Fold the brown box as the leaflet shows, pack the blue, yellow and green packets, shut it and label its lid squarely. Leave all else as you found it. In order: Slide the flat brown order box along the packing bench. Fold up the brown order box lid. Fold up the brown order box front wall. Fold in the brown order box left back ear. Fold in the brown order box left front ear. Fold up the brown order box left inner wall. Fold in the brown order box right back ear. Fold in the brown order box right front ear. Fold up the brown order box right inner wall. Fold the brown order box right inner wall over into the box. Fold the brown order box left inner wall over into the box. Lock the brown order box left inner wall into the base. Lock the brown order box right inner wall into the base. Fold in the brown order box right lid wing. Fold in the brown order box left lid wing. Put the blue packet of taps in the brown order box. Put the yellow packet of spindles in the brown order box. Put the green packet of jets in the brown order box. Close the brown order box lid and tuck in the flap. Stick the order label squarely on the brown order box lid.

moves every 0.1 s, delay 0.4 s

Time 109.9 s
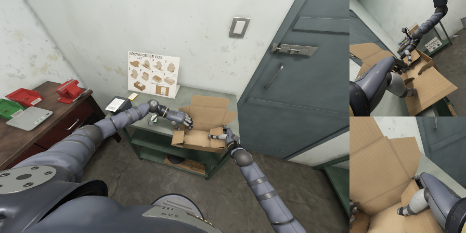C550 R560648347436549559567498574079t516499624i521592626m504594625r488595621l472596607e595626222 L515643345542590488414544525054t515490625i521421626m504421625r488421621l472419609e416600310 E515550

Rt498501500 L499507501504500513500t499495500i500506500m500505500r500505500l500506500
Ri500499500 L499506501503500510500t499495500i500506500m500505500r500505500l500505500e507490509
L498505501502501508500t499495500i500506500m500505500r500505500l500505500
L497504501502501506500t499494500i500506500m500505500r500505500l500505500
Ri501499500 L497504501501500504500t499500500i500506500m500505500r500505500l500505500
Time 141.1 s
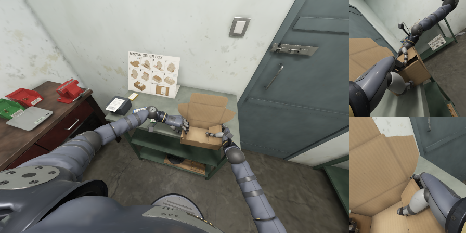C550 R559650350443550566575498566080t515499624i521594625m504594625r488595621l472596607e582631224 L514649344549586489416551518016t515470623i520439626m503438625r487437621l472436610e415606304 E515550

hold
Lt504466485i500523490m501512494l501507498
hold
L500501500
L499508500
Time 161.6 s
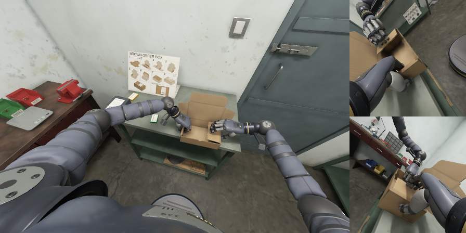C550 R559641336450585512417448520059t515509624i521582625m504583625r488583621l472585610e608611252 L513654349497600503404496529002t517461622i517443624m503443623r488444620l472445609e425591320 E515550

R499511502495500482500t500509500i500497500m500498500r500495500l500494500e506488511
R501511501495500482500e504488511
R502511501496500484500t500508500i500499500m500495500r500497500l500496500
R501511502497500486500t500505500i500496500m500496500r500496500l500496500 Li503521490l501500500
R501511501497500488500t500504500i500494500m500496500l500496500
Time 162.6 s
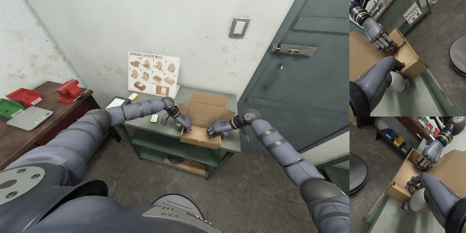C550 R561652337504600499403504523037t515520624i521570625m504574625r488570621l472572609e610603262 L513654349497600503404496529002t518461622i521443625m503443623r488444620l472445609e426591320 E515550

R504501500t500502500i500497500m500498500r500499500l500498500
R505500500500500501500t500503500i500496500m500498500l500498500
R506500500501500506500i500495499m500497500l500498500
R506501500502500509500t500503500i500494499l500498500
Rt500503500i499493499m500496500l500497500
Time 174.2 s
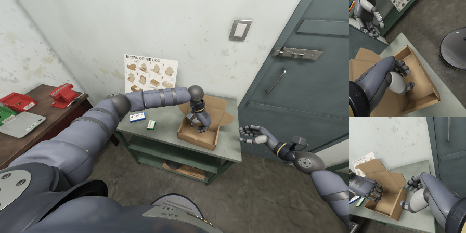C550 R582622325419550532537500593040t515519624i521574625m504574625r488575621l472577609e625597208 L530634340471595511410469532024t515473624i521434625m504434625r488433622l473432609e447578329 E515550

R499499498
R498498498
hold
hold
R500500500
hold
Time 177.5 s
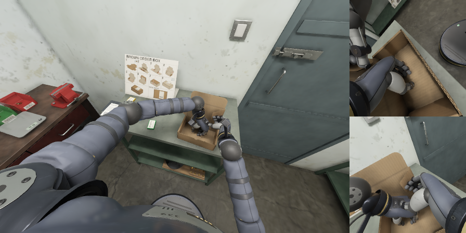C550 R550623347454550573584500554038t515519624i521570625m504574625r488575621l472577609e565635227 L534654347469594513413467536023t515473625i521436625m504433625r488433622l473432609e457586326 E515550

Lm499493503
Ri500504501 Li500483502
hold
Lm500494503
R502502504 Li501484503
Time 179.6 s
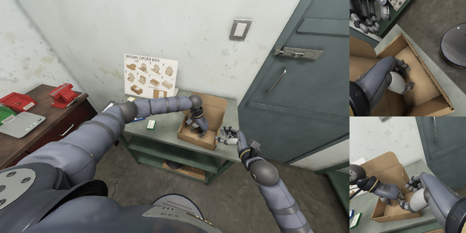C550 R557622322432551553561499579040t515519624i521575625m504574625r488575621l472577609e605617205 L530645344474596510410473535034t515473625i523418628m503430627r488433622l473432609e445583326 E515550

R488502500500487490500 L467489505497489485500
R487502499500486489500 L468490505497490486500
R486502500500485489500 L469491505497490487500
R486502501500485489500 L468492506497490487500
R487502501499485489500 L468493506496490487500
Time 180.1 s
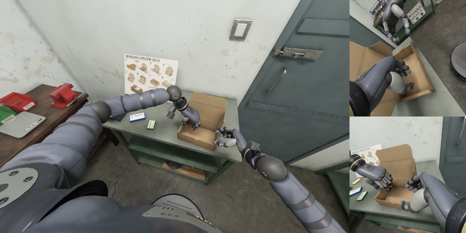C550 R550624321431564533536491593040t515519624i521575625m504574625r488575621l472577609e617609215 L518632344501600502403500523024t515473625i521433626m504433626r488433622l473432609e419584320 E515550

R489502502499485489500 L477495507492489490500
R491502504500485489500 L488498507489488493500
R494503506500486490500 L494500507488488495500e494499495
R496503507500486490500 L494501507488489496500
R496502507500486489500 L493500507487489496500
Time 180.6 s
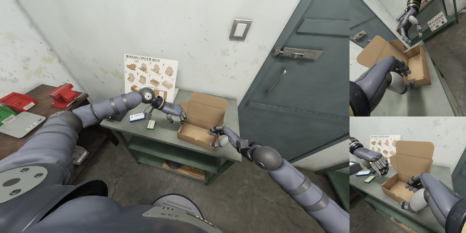C550 R544625320439578515507487599040t515519624i521575625m504574625r488575621l472577609e622603228 L502628347525597498403525503024t515473625i521433626m504434626r488433622l473432609e400585308 E515550

R495501507500486490500 L493500507487488496500
R495502507500486490500 L493499508487488495500
R495503507500485489500 L493499507487488495500
R495503507499485489500 L494499506487488496500
R495503507499485489500 L494499507488489496500
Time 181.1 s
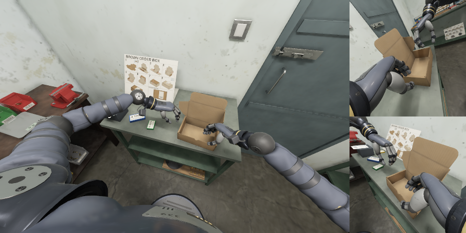C550 R541627323454589500478488597040t515519624i521575625m504574625r488575621l472577609e622599242 L498627350536592483408531475024t515473625i521433626m504434626r488433622l473432609e396586305 E515550

R495503507500485489500 L494499507488489496500
R495503507500485489500 L493499507487488495500
R495503506500486489500 L494498507487488495500
R494503506500486489500 L494499506488489496500
R494503506500486489500 L495499506488489496500
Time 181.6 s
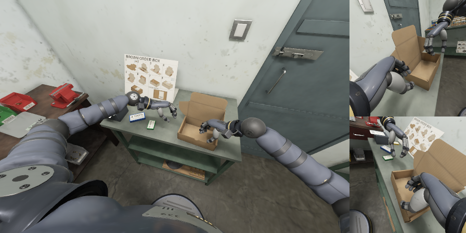C550 R539629326474596489450496587040t515519624i521575625m504574625r488575621l472577609e619596255 L495626353549582471419530449024t515473625i521433626m504434626r488433622l473432609e394587302 E515550

R495502506500486490500 L494498507487488496500
R495503506500486490500 L494498507487488495500
R495503506500486489500 L494498506487488495500
R495503506500485489500 L495498507488488496500e495494499
R495503506500486490500 L495497507488489496500
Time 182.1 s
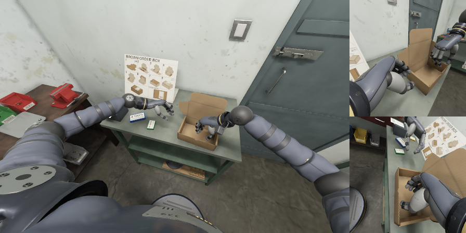C550 R537631330498599486429509570040t515519624i521575625m504574625r488575621l472577609e613593268 L492625357562570465435521427024t515473625i521433626m504434626r488433622l473432609e392586300 E515550

R497502504500492493500 L495497507488489495500
L495498506488489496500
R500500499 L497499504492493498500
hold
hold
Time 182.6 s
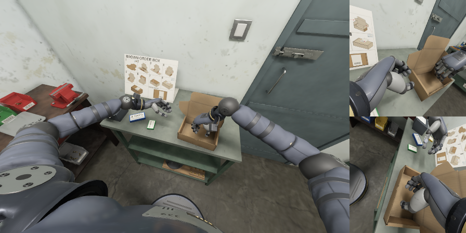C550 R535632333520597488417524550040t515519624i521575625m504574625r488575621l472577609e606589278 L490623361576556465454507411024t515473625i521433626m504434626r488433622l473432609e389584298 E515550

hold
hold
L500499499
R500499499
R499499498
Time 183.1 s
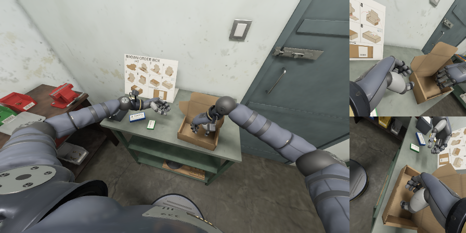C550 R535632333521597488417524549040t515519624i521575625m504574625r488575621l472577609e606589278 L489622362580550467462499407024t515473625i521433626m504434626r488433622l473432609e388583298 E515550

R499499498
hold
hold
hold
Le501505498
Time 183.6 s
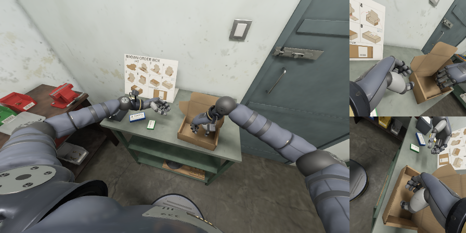C550 R535632332521597488417524550040t515519624i521575625m504574625r488575621l472577609e606589278 L489622362580550467462500408024t515473625i521433626m504434626r488433622l473432609e388583298 E515550

Le502512495
Le504516493
Le505517493
L501500500e506518493
Le506519492
Le506517493
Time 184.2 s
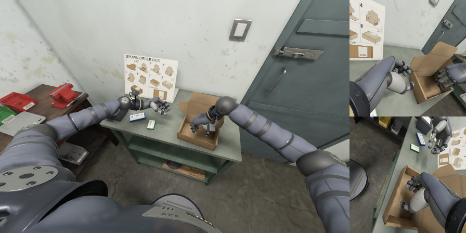C550 R535632332521597488417524550040t515519624i521575625m504574625r488575621l472577609e606589278 L489622362580550467462500408024t515473625i521433626m504434626r488433622l473432609e389587296 E515550

hold
hold
hold
R501505508498495497500t500505500i500495500m500495500r500495500l501494500 L512500517500499499500t500507500i500493500m500493500r500493500l500493501
R502512517496490494500 L525499532500498499500t500508500i500492500m500492500r500492500l500492501
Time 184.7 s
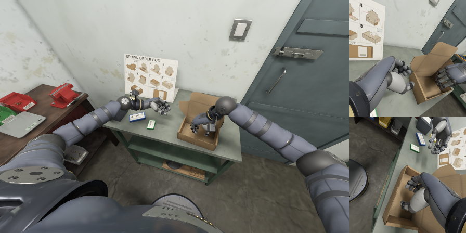C550 R535632332521597488417524550040t515519624i521575625m504574625r488575621l472577609e606589278 L489622362580550467462499408024t515473625i521433626m504434626r488433622l473432609e392595293 E515550

R504521521496490494500i500495500m500495500r500495500l500494500 L531500530500498500500l500493500
R507528519498492495500t500504500i500495500m500496500r500496500l500496500 L530501517
R508534515499494497500t500499500i500499500m500499500 L529500500
R507537511500496499500t501509498i500495499m500497499 L527498488
R505534508t500502500i500499500m500499500e492509499 L517499489
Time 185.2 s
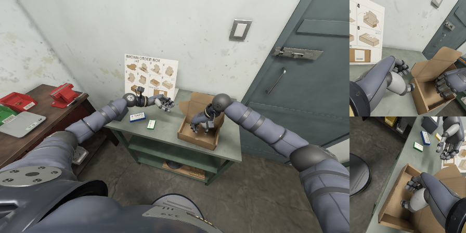C550 R536637338529595486414532539031t515524624i521570625m504570625r488570621l473571609e601588282 L497622372581549468464500407038t515480625i521426626m504426626r488426622l473424609e402598300 E515550

R503527506t500506499i500496499m500498499 L505500494
R501515504t501512497i500493498m500496499 L496502488
Rt500498501i500503501m500501501 L493504477500498500500
Ri500507503m499505503 L498504472500494500500
Rt499492502i500510503 L507503472500491500500m500501499
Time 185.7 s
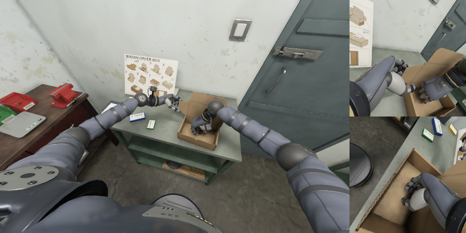C550 R539654344532594487412534534020t515529624i521563624m504565624r488567621l473569609e594592284 L508622370581550469464500407040t515481625i521425626m504426626r488425622l473423609e406599303 E515550

Ri500511503m499507503 L513502476499490500500i500503499
Ri500512503m499507503 L517501481499490500500i500504499
Ri500513503m499508503 L518500486500488500500i501505499
Ri501514503m499509503 L520500489500486500500i501506499
Ri501515503 L523500492500484500500i501506500
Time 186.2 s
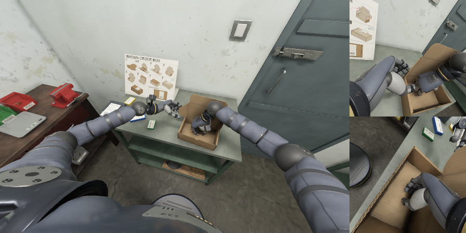C550 R539654345532594488412534534019t515528624i521560624m504563624r488567621l473569609e595593284 L509623358584550479476500403041t515481625i521422626m504426625r488425622l473423609e398598297 E515550

Ri501516503m500509503 L525501496500483500500i501505500
Rm500509503 L526501501500482500500
Ri500516502 L527501507499482500500i500501500
Ri500517502m499509503 L524501509499484500500i500499500
R501507500i500517502 L514501507500490500500i500498500
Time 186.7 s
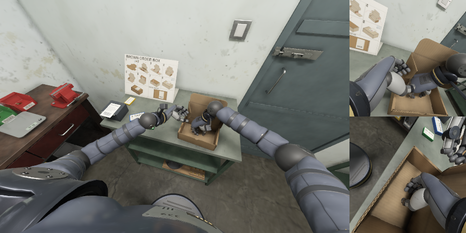C550 R539654345532594488412534534021t515528624i521562624m504565624r488567621l473569609e595592284 L519623353587550502502501400038t515481625i521428625m504426625r488425622l473423609e413619284 E515550

Ri500517503 L505502504i500497501
Ri500517503m499508504 Li500496501
L500502503499500500500i500496501
Ri501518502 Li500496500
Ri501518502 Li500496500
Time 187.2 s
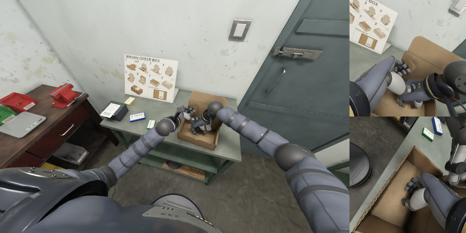C550 R539654345531594488412533534023t515528624i521565624m504566625r488567621l473569609e594592285 L527622356584550521524501403038t515481625i521429625m504426625r488425622l473423609e432629277 E515550

Li500496500
hold
Ri501518503 Li499496501
Rm500509502
L500502504
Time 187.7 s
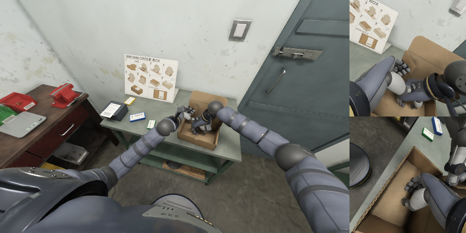C550 R539654345531594488412533534023t515527624i521566625m504566626r488567621l473569609e595592285 L527623356584550521524500403039t515481625i521426625m504426625r488425622l473423609e433629277 E515550

L500502505i500498500
L500502505
hold
Rm499506502 Li501498500
hold
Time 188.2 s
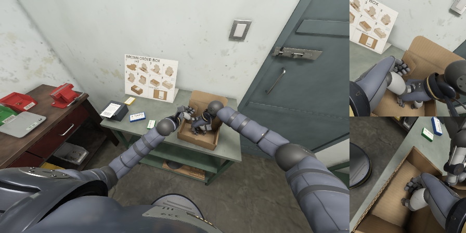C550 R539653346531594488412533534024t515527624i521566626m504568626r488567621l473569609e595592285 L527623357584550521524500403040t515481625i520425626m504426625r488425622l473423609e433629278 E515550

Ri500519501 L497501500500501500500t500505500i501493500m500495500r500495500l500495500
Rm500505501 L484500490500507500500t500513500i501483500m500486501r500486500l500487500
L470499481500513500500t500519500i500474498m500481500r500483500l500484498
L463498479500515500500i500476497r500485500
Ri500518502m500504502 L463498482499516500500i500484497l500494498e433462506
L464499487499517500500i500501501e435451512
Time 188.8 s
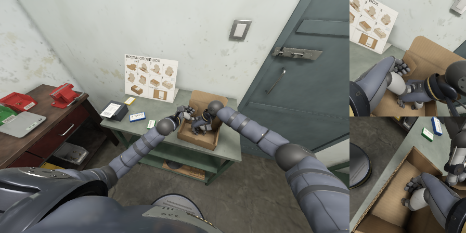C550 R539653345531594488412533534025t515527624i521566625m504568626r488567621l473569609e595592285 L526623356585550519522500402045t515483625i521422625m504423625r488423622l473420609e428628277 E515550

R502505497500501500500i500517502m500503501 L466500494500515501500i500509502e443447515
R500491491500502502500i500516502m499502501 L472501504500509508500
R497476486501505504500 L479502511501503515500i500505501
R497463485504508508500i501501500m500497499 L484502512502500517500
R498461484506511510500i500487499m501496499 L485503511502500517500
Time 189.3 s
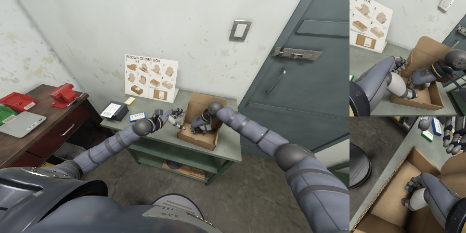C550 R539654346531594488412533534026t515527624i521569625m504569626r488567621l473569609e595593284 L508622344586550495494500400083t515501625i521398624m504406625r488405622l473406607e395608281 E515550

R498470484505513509500i500485498 L484503512502500517500
R499481487504514507500i500488498m500498499 L481504514502499518500
R499489488504515506500 L474506517501497517500
R500493488504515505500i500498500 L468507519500494516500
R500494487504515505500 L465508519500492515500
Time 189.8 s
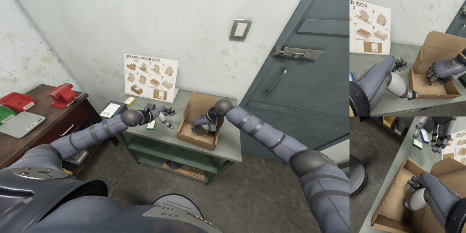C550 R537639338517598491414519548029t515527624i521575627m504568626r488567621l473569609e607591276 L496624349570571493489500401080t515501625i521405625m504406625r488405622l472405607e390597288 E515550

R501494487504516504500 L462509520500491515500
R502494486504516504500e510503483 L459510523500491515500
R506494485504515504500 L457511524500490515500
R518494484504511504500 L457511524500490515500
R530494483504507504500 L458510523500490515500
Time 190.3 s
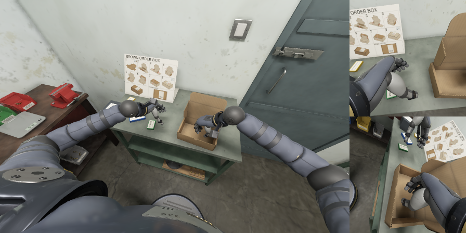C550 R537633331505600496429506571024t515527624i521567625m504566625r488567621l473569609e613594266 L479628359546589498499499400080t515501625i521405625m504406625r488405622l472405607e388592291 E515550

R539495481504505503500 L460509522500490514500e501495506
R543495480505503503500 L461509522500491514500
R546494480505503503500 L459510523500491515500
R547494480505503503500 L462510521500491514500
R546495480505503503500 L477507512501494508500
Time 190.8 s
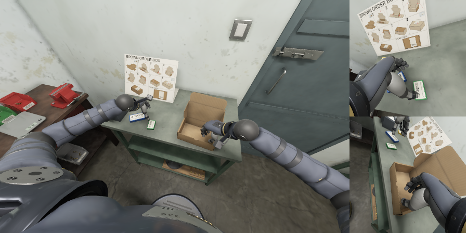C550 R546630323497600504446495584024t515527624i521566625m504566625r488567621l473569609e625592249 L455634371520598504517500402080t515501625i521405625m504406625r488405622l472405607e388589293 E515550

R541495482504503503500 L493502504501498503500
R524497489503502502500
hold
R500501501
hold
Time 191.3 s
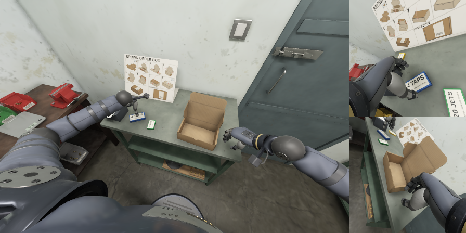C550 R570627313492599514452484586024t515527624i521566625m504566625r488567621l473569609e637575221 L437638381499600505530505405080t515501625i521405625m504406625r488405622l472405607e390589295 E515550

hold
hold
L500499498
L500499498
L500499498
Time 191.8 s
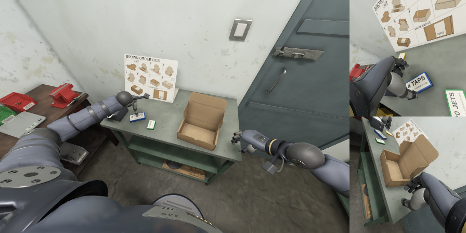C550 R574626311491598515453482586024t515527624i521566625m504566625r488567621l473569609e637573219 L437639381499600505530505405080t515501625i521405625m504406625r488405622l472405607e390589295 E515550

hold
hold
L499519499500499500500
L498538499
L499544499
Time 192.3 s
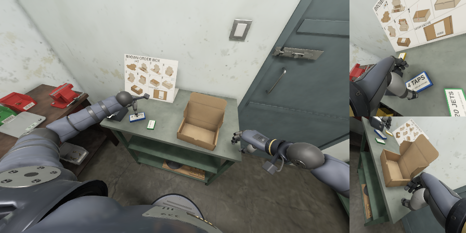C550 R574626311491598515453482586024t515527624i521566625m504566625r488567621l473569609e637573219 L438638380499600505530505405080t515501625i521405625m504406625r488405622l472405607e389589295 E515550

L499536500
L500521499
hold
L500502499
hold
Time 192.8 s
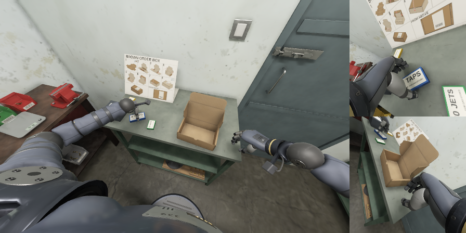C550 R574626311491598515453482586024t515527624i521566625m504566625r488567621l473569609e637573219 L437652380499600505531505405080t515501625i521405625m504406625r488405622l472405607e392595293 E515550

Lt500496500i500504500m500505500r500504500l500504502
Lt500488500i500512500m500512500r500511500l500512502
Lm500512500r500512500
Lt500488500i500511500m500512500r500511500l500512500
Lt501488500i500511500m500511500r500512500l500504500
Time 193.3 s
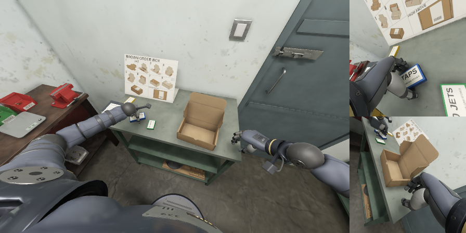C550 R574626311491598516453482586024t515527624i521566625m504566625r488567621l473569609e637573220 L437655380499600505531505405079t515501624i521406625m504407625r488406622l472406607e392595293 E515550

Lt501489500i500505500m500499500r500505500l500505500
Lt501494500i500505500m500496500r500505500l500503500
Lt500496500i500501500m500501500r500501500l500505500
Lt500492499i500505499m500505499
Lt500486499i499507499m500507499r500502499
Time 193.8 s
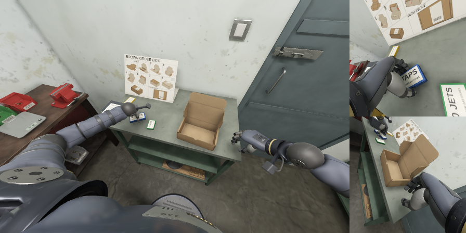C550 R574626312491598516453482586024t515527624i521566625m504566625r488567621l473569609e637573220 L437655380499600505531505405053t515491624i521423626m504423625r488423622l472421609e392595293 E515550

hold
Lt501485499i500507499m500504500l500502500
L499501500i500508499m500504500
L499493500e497494502
L500483500t500485499
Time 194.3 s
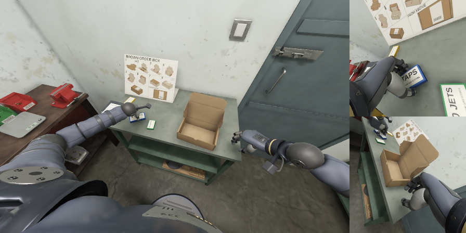C550 R574626312491598516453482586024t515527624i521566625m504566625r488567621l473569609e637573220 L437655380499600505531505405051t515490624i521424625m504423625r488424621l472426609e392595293 E515550

L500476501
L500476500
L500484499
hold
hold
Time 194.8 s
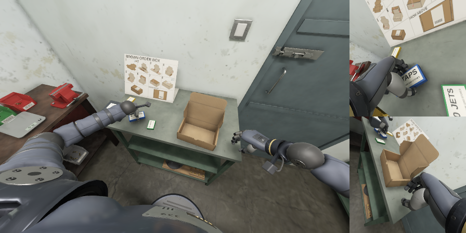C550 R574626311491598515453482586024t515527624i521566625m504566625r488567621l473569609e637573219 L437650379499600505531505405051t515490624i521424625m504424625r488424621l472428609e391592294 E515550

hold
hold
L507487496500502500500
L515477490500505500500
L526478483500510500500
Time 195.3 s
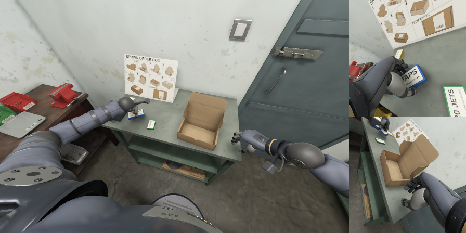C550 R574626311491598515453482586024t515527624i521566625m504566625r488567621l473569609e637573219 L437646379498600505531505405051t515490624i521424625m504424625r488424621l472428609e390591294 E515550

L536487476499514500500
L540492473499515500500
L540493474500515500500e504502503
L541493473500516500500e506503505
L543493472500516500500t499485499m500505499r500501500e509506506
